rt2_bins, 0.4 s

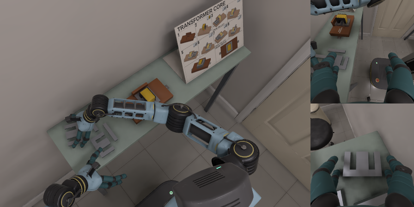R 590 134 25, 20 55 -81, 94 -34 0, 109, tips 19 -63 131, 19 63 131, -19 63 131, -19 -63 131. L 353 112 139, 7 -76 -64, -100 -9 0, 112, tips 19 66 131, 19 -66 131, -19 -66 131, -19 66 131. Base. Camera 141 153 1075, 29 -32 -90, -64 -77 7

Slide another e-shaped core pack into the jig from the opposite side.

0 128 128 128 128 128 128 83 128 140 128 128 117 127 128 124 128 128 136 128 128 128 128 128 128 128 0 128 128 128 128 128 128 128 128 128 128 128 128 128 128 128
